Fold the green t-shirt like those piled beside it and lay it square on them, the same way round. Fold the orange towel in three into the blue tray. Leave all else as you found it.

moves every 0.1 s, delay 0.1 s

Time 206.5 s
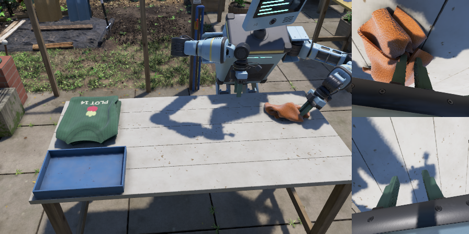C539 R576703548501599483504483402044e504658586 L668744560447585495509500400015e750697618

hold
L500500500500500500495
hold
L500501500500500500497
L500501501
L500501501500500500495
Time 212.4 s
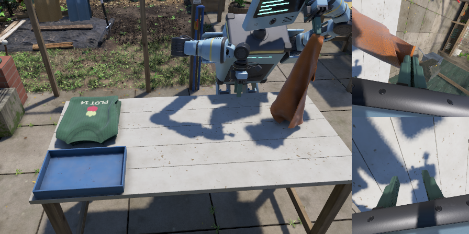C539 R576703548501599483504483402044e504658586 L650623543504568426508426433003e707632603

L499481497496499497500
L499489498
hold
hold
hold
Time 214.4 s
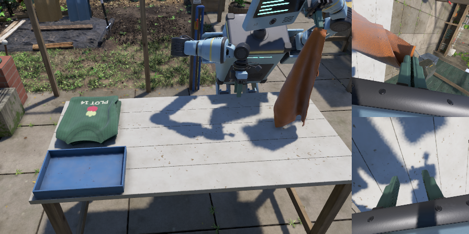C539 R576703548501599483504483402044e504658586 L649617542507564424506423436003e703629604

hold
hold
hold
hold
hold
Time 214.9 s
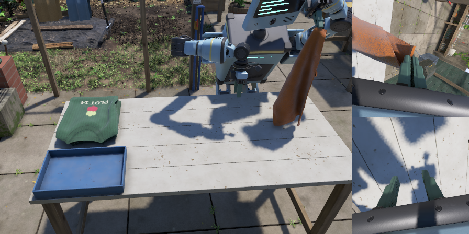C539 R576703548501599483504483402044e504658586 L649617542507564424506423436003e703629604

hold
hold
hold
hold
hold
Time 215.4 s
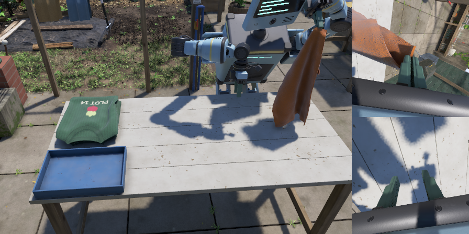C539 R576703548501599483504483402044e504658586 L649617542507564424506423436003e703629604

hold
hold
hold
hold
hold
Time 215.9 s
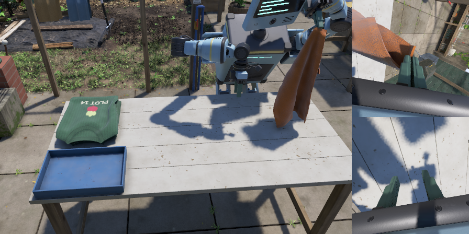C539 R576703548501599483504483402044e504658586 L649617542507564424506423436003e703629604

hold
hold
hold
hold
hold
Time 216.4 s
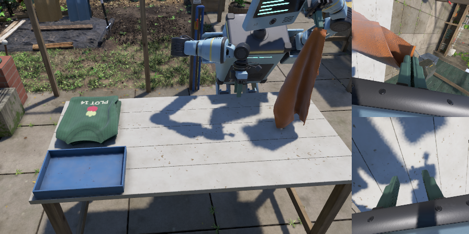C539 R576703548501599483504483402044e504658586 L649617542507564424506423436003e703629604

hold
hold
hold
hold
hold
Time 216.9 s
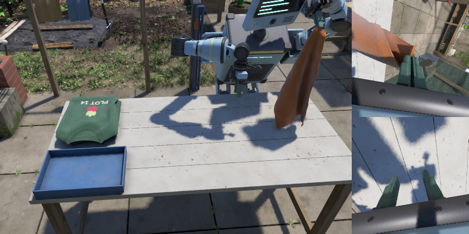C539 R576703548501599483504483402044e504658586 L649617542507564424506423436003e703629604

hold
hold
hold
hold
hold
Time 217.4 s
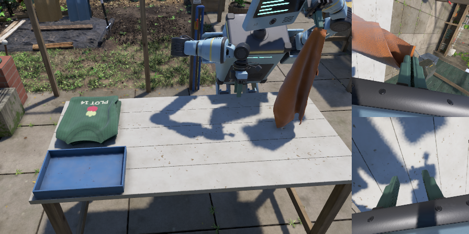C539 R576703548501599483504483402044e504658586 L649617542507564424506423436003e703629604

hold
hold
hold
hold
hold
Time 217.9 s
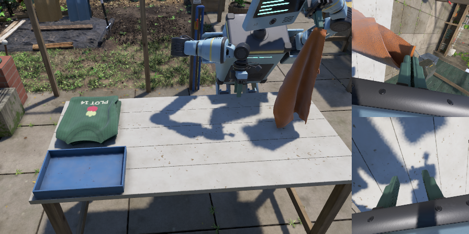C539 R576703548501599483504483402044e504658586 L649617542507564424506423436003e703629604

hold
hold
hold
hold
hold
